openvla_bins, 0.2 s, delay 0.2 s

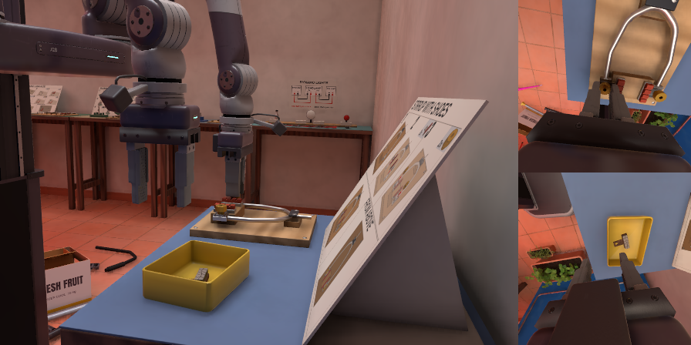R -133 31 610, -3 98 18, 98 6 -19, 54. L -51 35 930, -3 98 18, -23 17 -96, 20. Base. Camera 267, 3 -98 -18

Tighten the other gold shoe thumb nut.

128 128 128 128 128 128 146 128 128 128 128 128 128 1 128 128 128
